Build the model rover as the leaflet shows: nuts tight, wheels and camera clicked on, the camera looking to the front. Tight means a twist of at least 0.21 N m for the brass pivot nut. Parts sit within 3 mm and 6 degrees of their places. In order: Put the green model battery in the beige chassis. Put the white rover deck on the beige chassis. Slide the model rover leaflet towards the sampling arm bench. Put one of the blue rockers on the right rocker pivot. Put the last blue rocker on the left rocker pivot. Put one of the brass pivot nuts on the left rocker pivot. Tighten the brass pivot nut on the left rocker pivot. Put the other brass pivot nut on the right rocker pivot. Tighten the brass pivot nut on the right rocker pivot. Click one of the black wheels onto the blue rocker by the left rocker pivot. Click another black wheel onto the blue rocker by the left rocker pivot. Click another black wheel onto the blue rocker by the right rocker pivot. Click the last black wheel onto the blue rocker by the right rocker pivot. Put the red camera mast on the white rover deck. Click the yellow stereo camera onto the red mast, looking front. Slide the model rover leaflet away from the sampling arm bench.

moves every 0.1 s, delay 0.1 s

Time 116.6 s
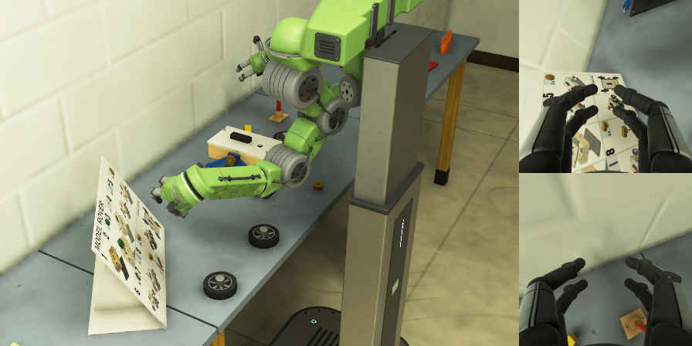C532 R488779871454564561580500560057t518464646i518536647m482537647r482463646e555758768 L436771647461565565583556493022t518519647i518481646m482481647r482520646e515750657

L492496456501463485500
L492497456503463487500
Re500501500 L492498455504462489500e502490500
L492498455504461491500
L493499455505461492500
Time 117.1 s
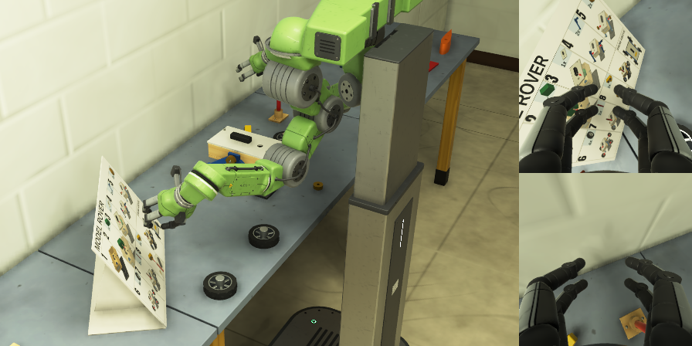C532 R488779871454564561580500560057t518464646i518536647m482537647r482463646e555758768 L432770625445573541581536546022t518519647i518481646m482481647r482520646e514749656

L493499455505461495500
L492499455506460497500
L492500455506460498500
L493500455506460500500
L493500455506461503500
